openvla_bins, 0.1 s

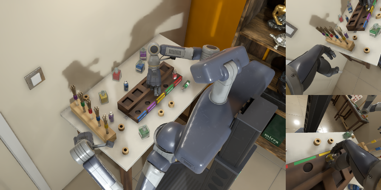R 76 -27 1660, 1 59 80, 3 80 -59, 25, tips 15 27 124, 24 67 125, 6 66 125, -10 42 56, -22 42 51. L -226 232 1307, 0 59 81, 23 79 -57, 36, tips 15 -22 124, 24 -74 125, 6 -73 125, -10 -40 65, -21 -39 59. Base. Camera 1382, 1 -60 -80

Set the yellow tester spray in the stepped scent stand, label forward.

128 123 122 128 128 128 105 128 126 128 128 130 128 128 130 128 128 128 130 127 128 129 145 114 132 130 125 122 86 128 128 128 128 129 128 128 128 128 128 128 128 128 128 128 128 128 128
